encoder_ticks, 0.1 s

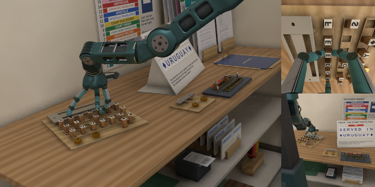R joints -17 47 41 -35 -72 -107, 642 114 38, 2 5 -100, -65 76 3, 83, tips 0 -18 152, 16 9 151, -98 57 135. Torso joints 664. Base. Camera -237 947 519, 59 -74 -34, -80 -60 -8
1856,2586,2518,1645,1224,835,83,0,-18,152,16,9,151,-98,57,135,664,0,0,2048

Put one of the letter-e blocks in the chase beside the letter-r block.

1856,2586,2519,1645,1224,835,66,0,-10,150,9,5,148,-99,57,134,664,0,0,2048
